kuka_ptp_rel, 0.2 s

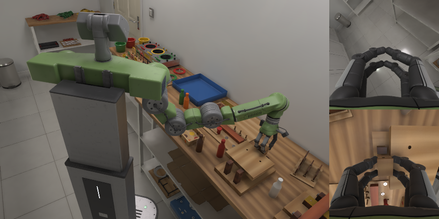R joints 75 35 57 20 110 148 -95, 188 -743 129, -16 -1 -99, -72 68 11, 28, tips 19 -20 145, 18 24 146, -18 23 146, -18 -21 145. L joints 31 -25 60 109 45 -124 103, 460 418 184, 62 35 -70, 12 -93 -35, 0, tips 18 9 142, 18 -3 143, -18 -6 142, -18 6 142. Torso joints 663. Base. Camera -744 -408 961, 79 16 -59, 22 -97 4

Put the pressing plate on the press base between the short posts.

R: PTP_REL {A1 0.78, A2 1.19, A3 -1.34, A4 -0.58, A5 1.35, A6 0.58, A7 -0.41}
R: GRIP(12.9)
L: PTP_REL {A1 0.09, A2 0.04, A3 -0.02, A4 -0.06, A5 0.06, A6 0.03, A7 -0.06}
L: GRIP(6.9)
L: SET_thumb({thumb_x 0.0, thumb_y 2.0, thumb_z 1.1})
L: SET_index({index_x 0.0, index_y -3.0, index_z 1.1})
L: SET_middle({middle_x 0.0, middle_y -3.6, middle_z 1.4})
L: SET_ring({ring_x 0.0, ring_y 2.3, ring_z 0.5})
